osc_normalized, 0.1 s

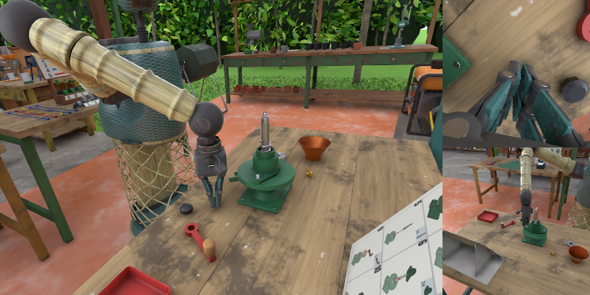R 777 -327 33, 0 0 -100, -67 -74 0, 3. Base. Camera 1207 -730 453, -63 66 -41, 74 66 -8

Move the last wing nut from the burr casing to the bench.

[-0.002, 0.005, -0.004, 0.000, 0.000, 0.000, 0.76, 0.000, 0.000, 0.000]
